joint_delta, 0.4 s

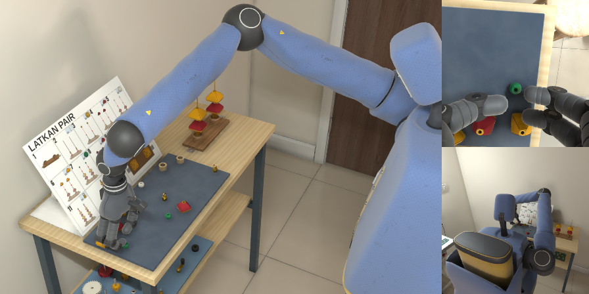R joints 116 -12 -116 78 -64 31 92, 734 305 804, 0 0 -100, 0 100 0, 17, tips 0 -21 158, 15 20 160, -15 19 160. Torso joints 466. Base. Camera -3 1176 1945, 36 -71 -60, -89 -46 1

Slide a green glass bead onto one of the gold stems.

R480498495501506480503501t500500500i500500500m500500500 B500500500
